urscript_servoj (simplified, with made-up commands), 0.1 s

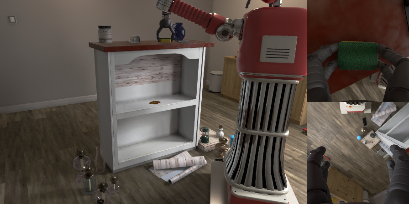R joints 155 1 -111 62 146 -102 -34, 471 28 1183, 0 0 -100, 0 100 0, 126, tips 18 -74 147, 18 74 147, -18 74 147, -18 -74 147. L joints 29 114 -20 93 -69 75 -83, 429 640 956, 23 5 -97, 21 -98 0, 73, tips 18 44 147, 18 -44 146, -18 -45 147, -18 45 146. Torso joints 278. Camera -1359 294 1082, 92 22 -32, 24 -97 1
right: servoj([2.7099, 0.0245, -1.9458, 1.0832, 2.5518, -1.7855, -0.5927])
right: rq_move(0)
right: set_thumb([0.018, -0.074, 0.147])
right: set_index([0.018, 0.074, 0.147])
right: set_middle([-0.018, 0.074, 0.147])
right: set_ring([-0.018, -0.074, 0.147])
left: servoj([0.5006, 1.9957, -0.3475, 1.6216, -1.1988, 1.3162, -1.4450])
left: rq_move(108)
left: set_thumb([0.018, 0.044, 0.147])
left: set_index([0.018, -0.044, 0.146])
left: set_middle([-0.018, -0.045, 0.147])
left: set_ring([-0.018, 0.045, 0.146])
set_torso([0.278])

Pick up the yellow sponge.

right: servoj([2.7107, 0.0261, -1.9456, 1.0855, 2.5520, -1.7847, -0.5921])
left: servoj([0.5333, 2.0429, -0.3346, 1.6540, -1.1649, 1.3529, -1.4086])
left: rq_move(114)
left: set_thumb([0.018, 0.043, 0.147])
left: set_index([0.018, -0.043, 0.147])
left: set_middle([-0.018, -0.043, 0.147])
left: set_ring([-0.018, 0.043, 0.147])
